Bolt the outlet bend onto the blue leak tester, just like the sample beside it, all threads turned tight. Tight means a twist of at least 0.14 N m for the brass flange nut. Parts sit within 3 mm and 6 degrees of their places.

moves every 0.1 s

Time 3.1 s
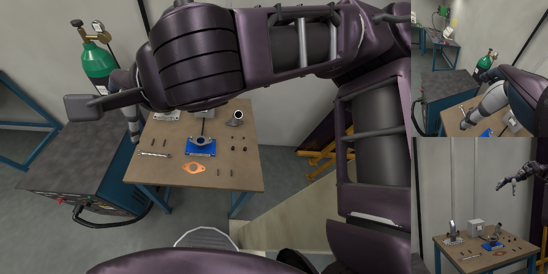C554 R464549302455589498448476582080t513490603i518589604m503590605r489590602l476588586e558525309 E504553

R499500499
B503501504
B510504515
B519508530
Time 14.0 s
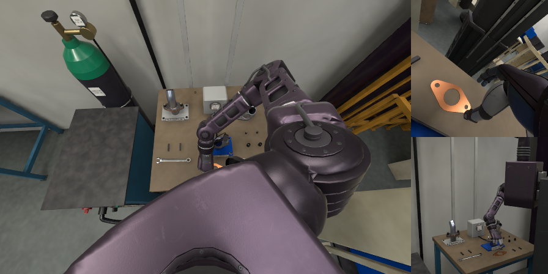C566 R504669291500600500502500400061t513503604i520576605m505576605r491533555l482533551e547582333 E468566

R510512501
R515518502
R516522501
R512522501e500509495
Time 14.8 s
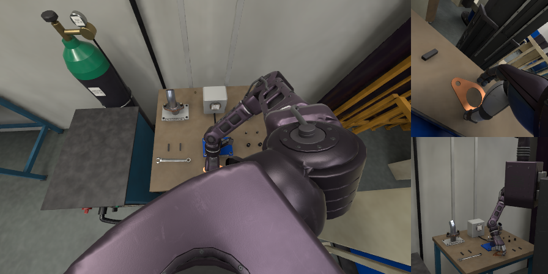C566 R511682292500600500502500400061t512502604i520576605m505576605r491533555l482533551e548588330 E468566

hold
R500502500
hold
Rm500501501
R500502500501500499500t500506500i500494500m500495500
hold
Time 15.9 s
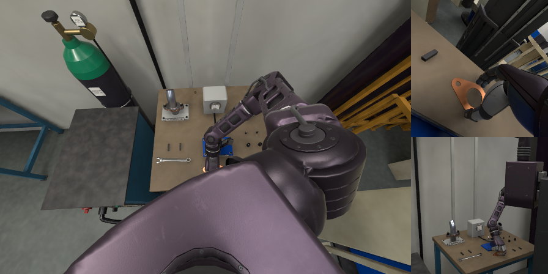C566 R511682293500600499502499400054t512504604i520571605m505571605r491533555l482533551e548588330 E468566

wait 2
Rm500499500
Rt501509500i500496500m500497500l500500499
Rt501510500i500495500r500501498l500500498
Rm500496500r500500498
Rt500509500i500494500m500495500r500500498l501500498
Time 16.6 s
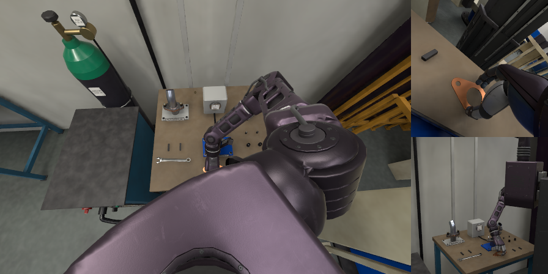C566 R511682293500600500502500400046t513510604i520567605m505570605r491534553l482533548e548588330 E468566

Rt500510500i499494500m500494500r500500498l501500498
Rt500511500i499494500m500494500r500500498
Rt501512499m500493499r500500498l500500498
Rt501513498i500494499r500501498
Rt501514498m500492499l500501498
Rt501516498i499493499m500491499r500501498
hold
Rt501518497i499492499m500490498r500501498l500501498
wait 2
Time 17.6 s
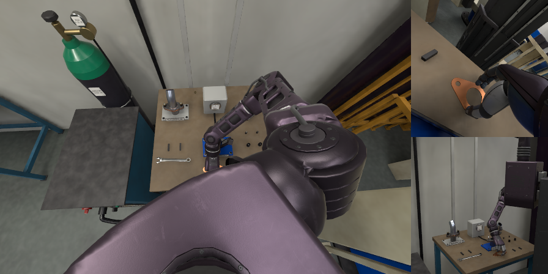C566 R511682293500600500502500400045t513510605i520567605m505570605r492535548l482535544e548588330 E468566

R500500500
R500497500
R499492500
R499487499r500501499
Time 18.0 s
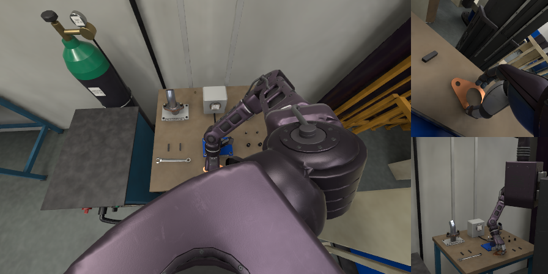C566 R511680292500600500502500400045t513510604i520567605m505570605r492535548l482535543e548587330 E468566

R499484499
R499482499
R499485499
R500489500
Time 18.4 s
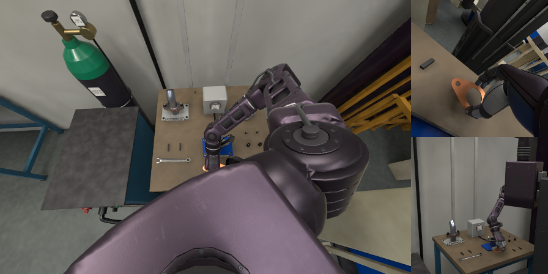C566 R511674293500600500502500400045t513510604i520567605m505570605r492536547l482535543e551584331 E468566

hold
R499498499
hold
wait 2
R500493502
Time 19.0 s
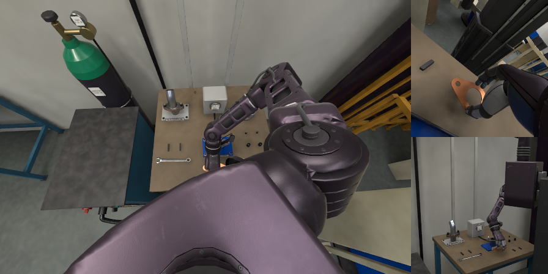C566 R511673293501600500502500400045t513510604i520567605m505570605r492536547l482535543e551583332 E468566

R501486506
R502478511
R502472514500499500500e511479506
R503464519e514473506
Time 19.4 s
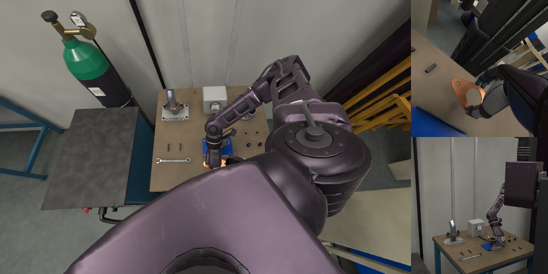C566 R512665297500600500502500400045t513510604i520567605m505570605r492536547l482535543e555577333 E468566

R504460523500499500500
R504461529500499500500
R505467533
R506482535500498499500
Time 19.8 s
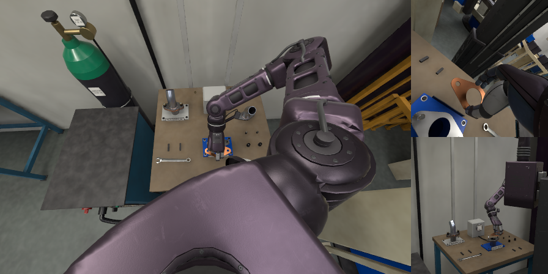C566 R514650308500600500503500400045t513510604i520567605m505570605r492536547l482535543e562566334 E468566

R506497534
R504508528
R503512521500499500500
R502512512
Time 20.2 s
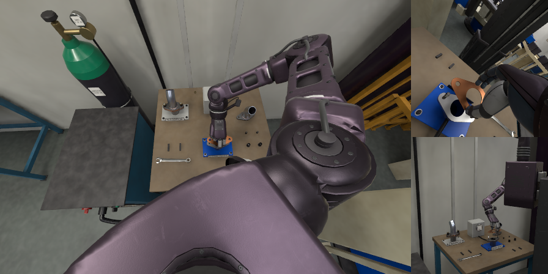C566 R516651319500600500505500400045t513510604i520567605m505570605r492536547l482535543e561566334 E468566

R501509505
R500506500
R499502499
hold
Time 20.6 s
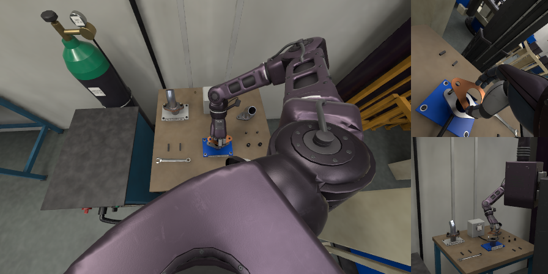C566 R516654321500600500506500400045t513510604i520567605m505570605r492536547l482535543e560568334 E468566

hold
R498502500
R497505500501499500500
R497506500
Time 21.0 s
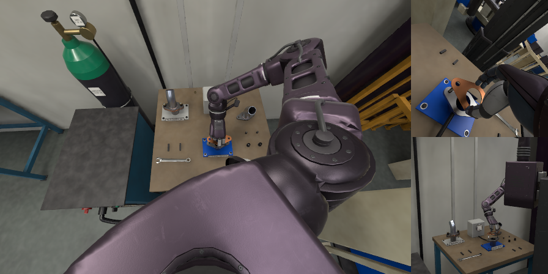C566 R515655321500600501506501400045t513510604i520567605m505570605r492536547l482535543e559568334 E468566

R498504499
R499502499
hold
hold
hold
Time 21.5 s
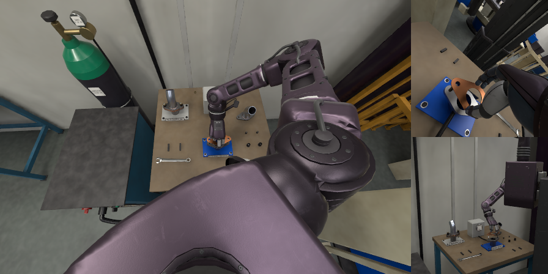C566 R515656321500600501507501400045t513510604i520567605m505570605r492536547l482535543e558569335 E468566

R500501499500499499500
R500502499
R500502498
R499502498
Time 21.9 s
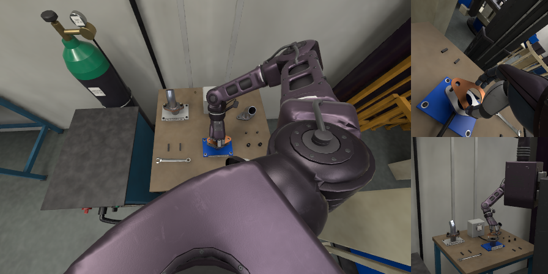C566 R515657321501600501507501400045t513510604i520567605m505570605r492536547l482535543e558569335 E468566

R499503499
R499503499
R499502499
R500502499e498499501
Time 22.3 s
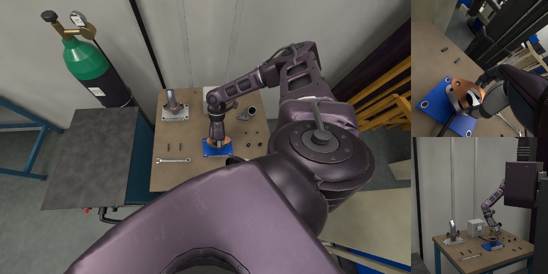C566 R515659321501600501507500400045t513510604i520567605m505570605r492536547l482535543e557570335 E468566

hold
hold
R499500499
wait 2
R500502499
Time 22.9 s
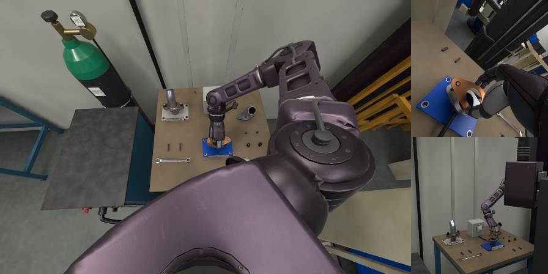C566 R515659321501600501507501400045t513510604i520567605m505570605r492536547l482535543e557570335 E468566

R500504499
R499507499
R499509499
R499511499
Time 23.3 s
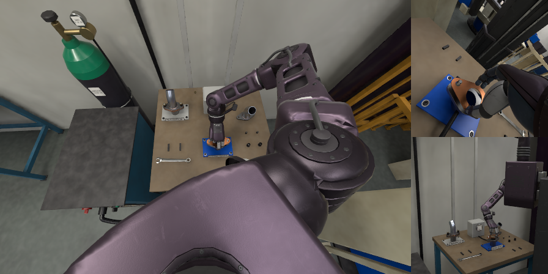C566 R515662321501600501507500400045t513510604i520567605m505570605r492536547l482535543e556572335 E468566

R500511499
R500509499
R500506499
R499504499
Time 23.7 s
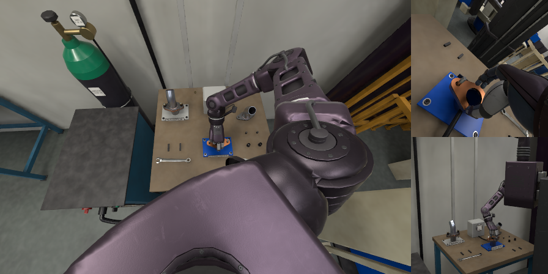C566 R515666321501600500507500400045t513510604i520567605m505570605r492536547l482535543e554574334 E468566

R499503499500500500500
hold
hold
R500499499
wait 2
Rt501516498i499493500m500492499
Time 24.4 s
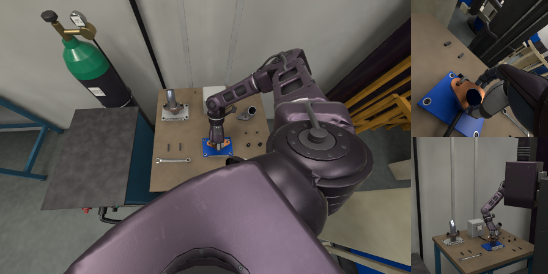C566 R515667321501600500507500400045t513510604i520567605m505570605r492536547l482535543e554575334 E468566

Rt500507500i499499501m500497500r500499503l500500502
Rt500497500i500506500m500504500r500497505l501498504
Rt500493500i500509500m500506500r500499504l500499504
Rt500491500i500510500m500506500r500500502
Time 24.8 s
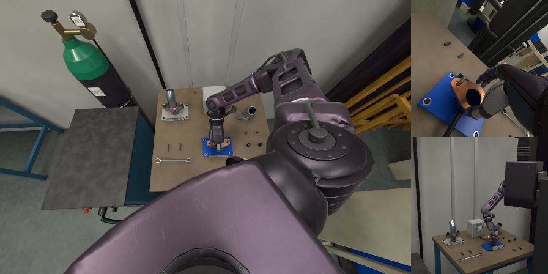C566 R515666321501600500507500400054t513506605i520573606m505574605r492534552l482533547e554575334 E468566

Rt500494500i500505500r500500502l500500501
Rt500498500i500501500m500501500l500500501
Rr500500502l500500501
R499497499r500500502l500500501
R499492499
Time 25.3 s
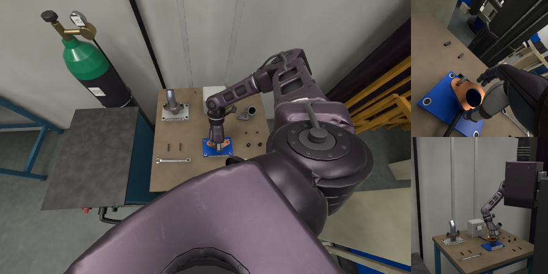C566 R515666321501600500507500400060t513503605i520576606m505576605r492534554l481534548e554575334 E468566

R500484499l501499502
R500477499r500500501
R499474499e509483502
R499475499
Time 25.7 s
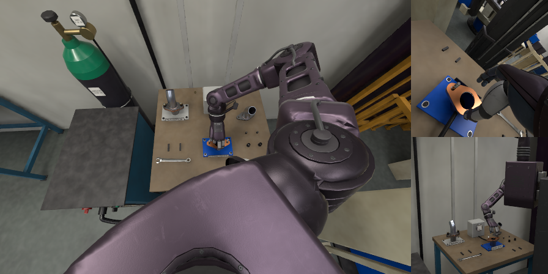C566 R515658321501600501508501400060t513503605i520576606m505576605r492534555l482533550e557570335 E468566

R499479499
R499485499
R499491499
hold
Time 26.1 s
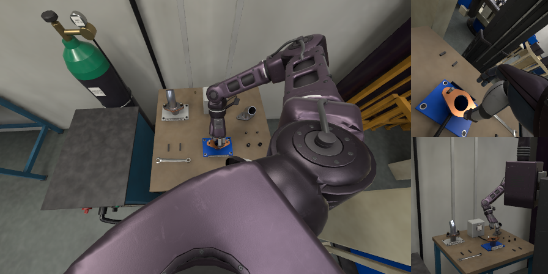C566 R515652321501600501507501400060t513503605i520576606m505576605r492534556l482533550e560566335 E468566

hold
R500499499
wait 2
R499500499t500499500i500502500m500501500r500499501
Rt500495500i499506500m500504500r500497509l500499503
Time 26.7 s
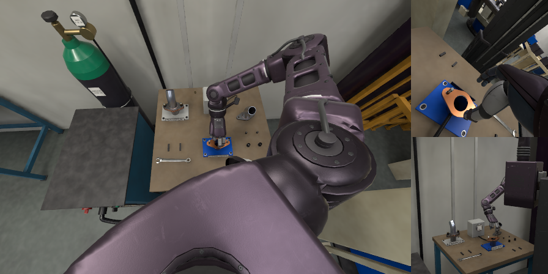C566 R515652321501600500507500400062t513502605i520577606m505576605r492533556l482532550e560566335 E468566

Rt500490499i498510499m499509500r498510534l501500521
Rt500489499i498509499m498512500r497539545l497520538
Rt500492499i499507499r497555534l492549533
Rt500496499m499505500r499546512l493553514
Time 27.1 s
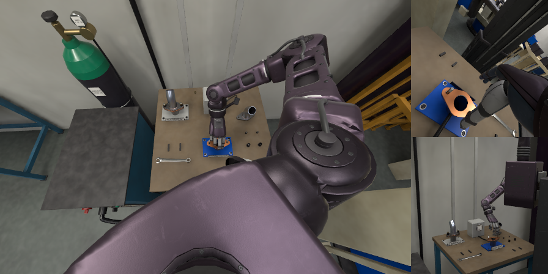C566 R515652321501600500507500400080t512490604i518588604m503588605r489575604l477564592e560566335 E468566

Rr501520500l495536497
Rr501508498l501513495
R500499500l501505497
R504497503502501500500
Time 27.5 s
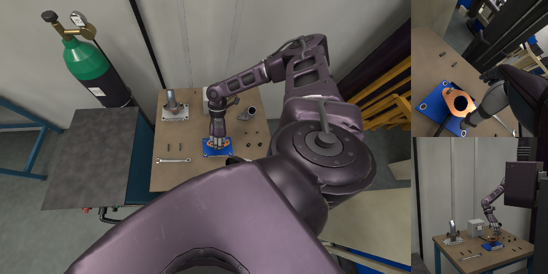C566 R516652322501600501507500400080t513490603i518588605m503589606r490589602l476587586e560566335 E468566

R509494508505503499500l500501499
R516490513509504498500r500501500
R522487517512506497500
R528486522515507496500
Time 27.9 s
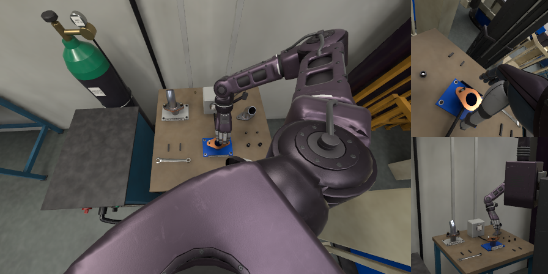C566 R523648328504599513501513401080t512490603i518588605m503589606r490590602l477585587e567562333 E468566

R531487525516507495500
R532489526517507494500
R532493526517508494500
R532498526517507493500
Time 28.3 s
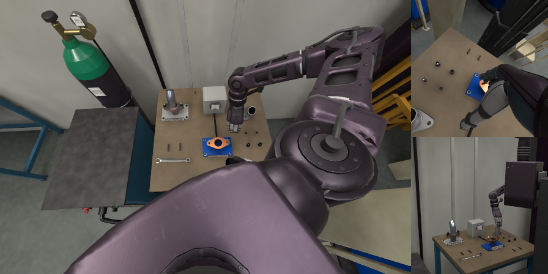C566 R536644340514593535493536407080t512490603i518588605m503589606r490590602l477585587e577557327 E468566

R531501526516507493500
R528505525515506493500
R525507522513505493500e504498497
R521507518511504494500
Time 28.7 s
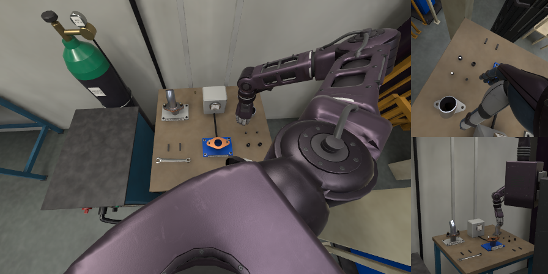C566 R548646350525583551490554416080t512490603i518588605m503589606r490590602l477586587e581556324 E468566

R516506515509503495500
R512505510506502496500
R508503506504501498500
R504501503502501499500
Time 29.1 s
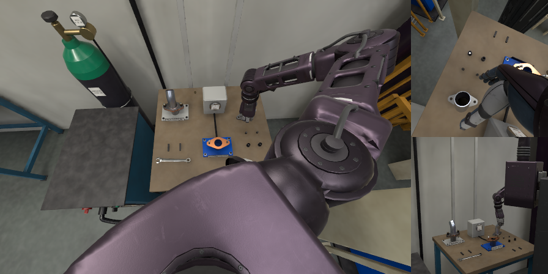C566 R553648354530577556490561421080t512490603i518588605m503589606r490590602l477586587e581557324 E468566

hold
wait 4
R499499499
Rt500501501i500499501m500499500r500498500l500499500
R499503501t500510502i500488501m500488500r500488500l500491504
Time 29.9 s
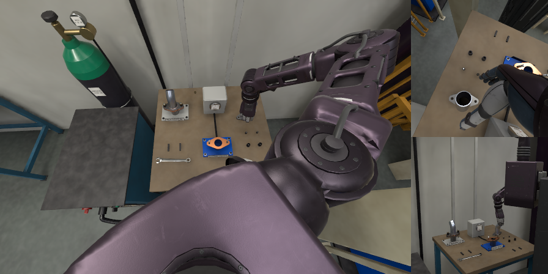C566 R553647355530577556490561421080t512490603i518588605m503589606r490590602l477586587e581557324 E468566

R500509504501501500500t500509502r500488500l500494503
R502517508t500512501i500496500m500490500r500490500l500495502
R503524512501502500500t500507500i500498500
R504526514t500501500i500497500
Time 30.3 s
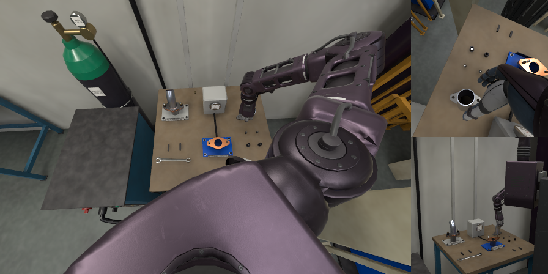C566 R554654358531576556489562422062t513503606i518578606m503577606r490577602l477576591e578559326 E468566

R504524514t501516501i499487500m500494500
R505520512t500501500i499500500m500499500
R505516510500500500500t501519498i500494500m500495499
R505511508t500491498i500506500m500502500
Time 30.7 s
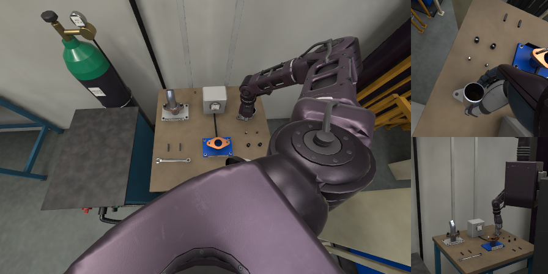C566 R556663363532576556488562422049t513511606i517572606m503573605r490576602l478575592e572564329 E468566

R503507506t500492499i500503500m500502500
R501505502t499488499i500505499
R500502500t500496499
hold
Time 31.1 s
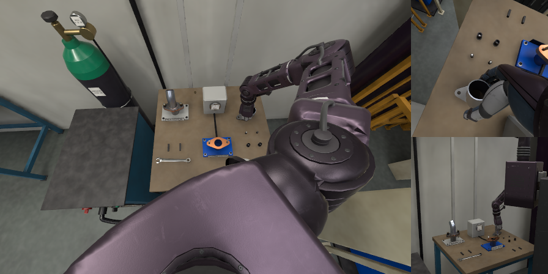C566 R557665365532577556488562422059t513503605i517575605m503575605r490576602l477575592e571566329 E468566

hold
hold
Rt500506500i500494500m500495500r500495500l499496500
Rl499496500
Ri500494500m500495500r500495500l500497500
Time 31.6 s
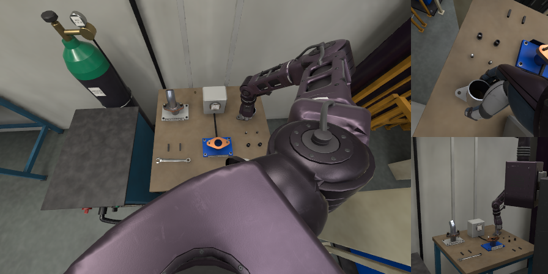C566 R557665365532576556488562422050t513508604i517570605m503571605r490572602l477569593e571566329 E468566

Rt500505500i500495500m500495500r500495500l500500499
Rt500505500i500495500m500495500r500495500l500502498
Ri500495500m500495500r500495500l499503498
Rt500504500i500495500m500495500r500495500l499507498
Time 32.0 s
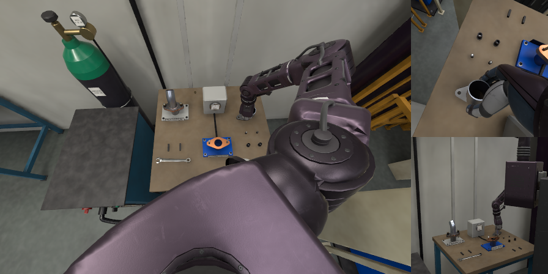C566 R557665365532576556488562422040t513513604i517565605m504566606r490566602l477570592e571566329 E468566

Rt500504500i501500500m500500499r500495500
Rt499500500i501500500m500499499r500494500l500502500
Rt501518496i500490498m500494498
Rt503535488i499481495m500488497l500497501
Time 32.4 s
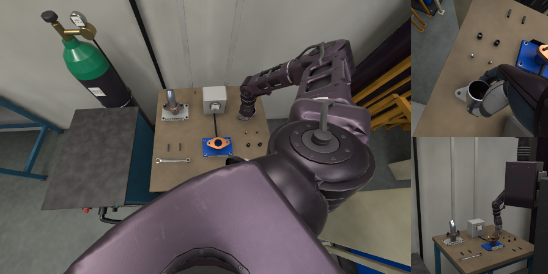C566 R557665365532576556488562422037t513515604i518564605m503565605r490560602l477574592e571566329 E468566

Rt505544480i499476492m500485496l500497501
Rt505542481i499476493
Rt505542481i499474492m501483496r500493498l500499500
hold
Rt505542480
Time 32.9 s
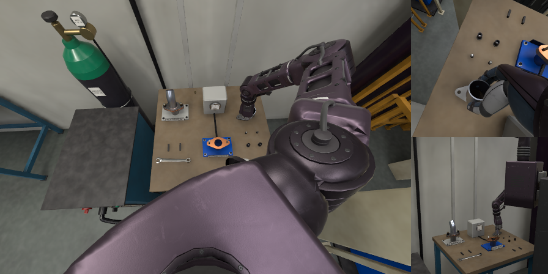C566 R557665365532577556488562422034t513517604i520562605m503565605r489558602l477571592e571566329 E468566

R499499500
R499496500
R499492500
R500487499
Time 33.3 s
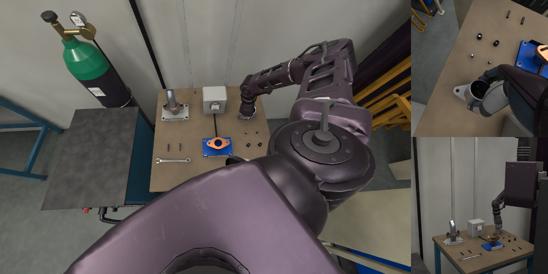C566 R557663365532577556488562422034t513517604i520563605m503565606r489557601l477572592e571565329 E468566

R499483498e506489499
R499478498
R499478498
R499482498
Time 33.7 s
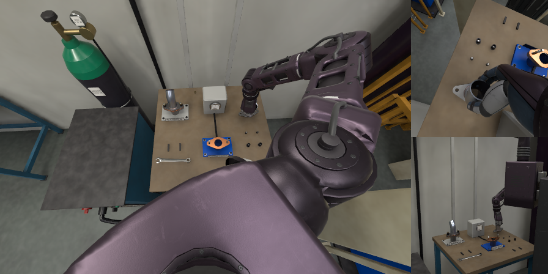C566 R557655365532577556488562422034t514518604i520563605m503565606r489556601l477572592e575560328 E468566

R499487499
hold
hold
hold
R498497497500503500500
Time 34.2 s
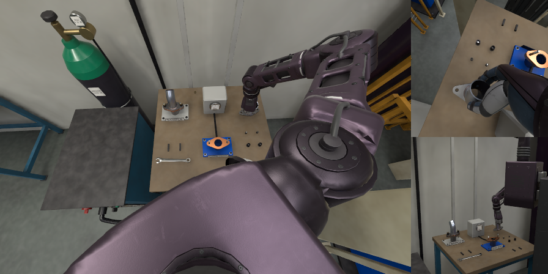C566 R557653365532577556488562422034t514518604i520563605m503565606r489556601l477572592e576559327 E468566

R496495496500506500500
R493492494501511500500t504541480i497473491m501482494r501497500
R491491494501514500500
R490489493500517500500
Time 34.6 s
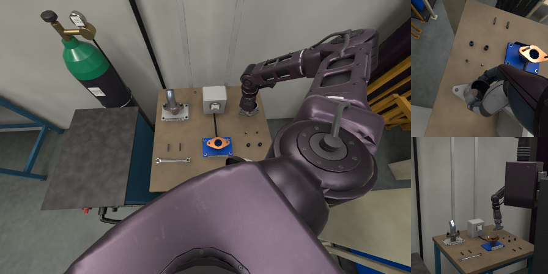C566 R555651363539576552478562425034t513518604i520563605m503565606r489557602l477572592e576559327 E468566

R489488492500519501500
R489487490500520501500
R489487491501521500500
R489487491501521500500
